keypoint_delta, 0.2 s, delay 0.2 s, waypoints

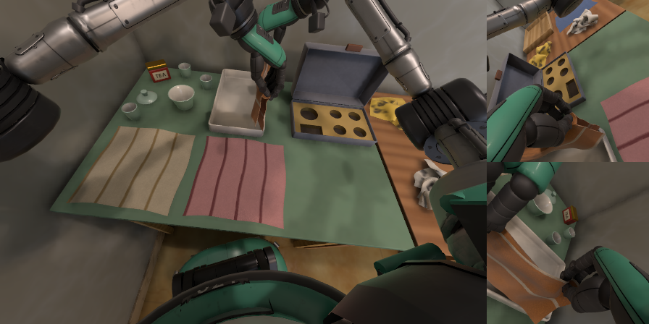R 84 259 533, 2 95 32, -98 -3 17, 0, tips 14 51 120, 25 54 126, 4 57 126, -13 49 122, -28 51 109. L 63 262 347, 0 100 -1, -100 0 -2, 0, tips 19 -60 117, 21 -68 125, 4 -55 124, -12 -53 119, -28 -61 109. Base. Head -15 47. Camera 420, 5 87 50, 100 -6 0

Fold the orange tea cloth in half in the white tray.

R501513531503494518503493519t505524485i494481491m501487494r500501500l500501500 L501509538501499503501499503t500486490i499518494m500509496r500500500l500500500 B500500500 E499502
